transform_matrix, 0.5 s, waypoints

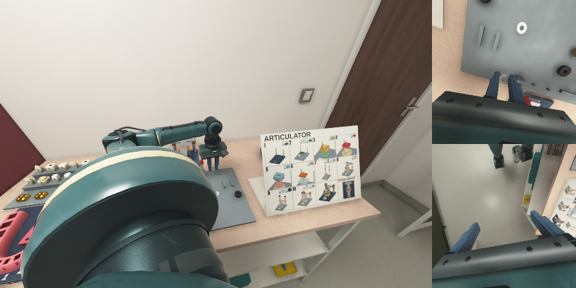R 389 -148 372, 0 0 -100, 0 100 0, 110. L 315 518 67, 0 0 -100, -98 21 0, 20. Base. Head 60 32. Camera 74 77 512, 42 73 -53, 86 -50 0
right matrix: -1.000 0.000 0.000 0.389 0.000 1.000 0.000 -0.148 0.000 0.000 -1.000 0.372; gripper: 0.110
left matrix: -0.214 -0.977 -0.002 0.315 -0.977 0.214 -0.002 0.518 0.003 0.001 -1.000 0.067; gripper: 0.020
base: 0.000 0.000 0.000
head: 1.044 0.564

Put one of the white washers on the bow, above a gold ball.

left matrix: -0.297 -0.955 -0.002 0.336 -0.955 0.297 0.002 0.682 -0.002 0.002 -1.000 0.144; gripper: 0.015
head: 1.042 0.564
